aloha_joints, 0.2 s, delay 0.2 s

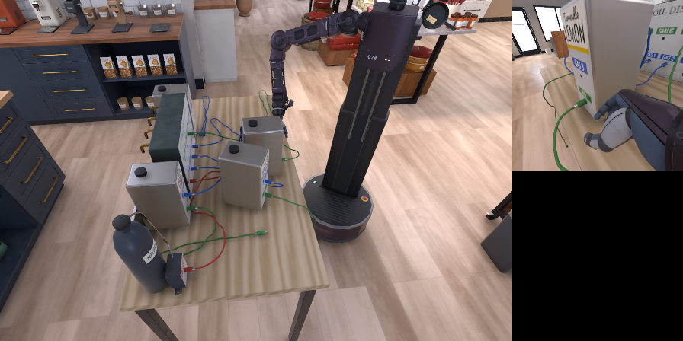R joints 28 73 -92 91 -89 -23 -141, 368 -318 958, 22 64 -74, 92 -39 -6, 15, tips 13 20 104, 13 59 105, 6 36 62, -8 34 56, -18 33 50. Torso joints 910. Base. Camera 1402 40 1830, -63 -31 -71, -44 90 0
[0.494, 1.282, -1.612, 1.587, -1.559, -0.398, -2.460, 0.19, 0.013, 0.020, 0.104, 0.013, 0.059, 0.105, 0.006, 0.036, 0.062, -0.008, 0.034, 0.056, -0.018, 0.033, 0.050, 0.910, 0.000, 0.000, 0.000]

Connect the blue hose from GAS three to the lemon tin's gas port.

[0.521, 1.272, -1.657, 1.504, -1.849, -0.460, -2.308, 0.19, 0.013, 0.019, 0.104, 0.013, 0.060, 0.105, 0.006, 0.037, 0.061, -0.008, 0.034, 0.056, -0.017, 0.033, 0.050, 0.910, 0.000, 0.000, 0.000]
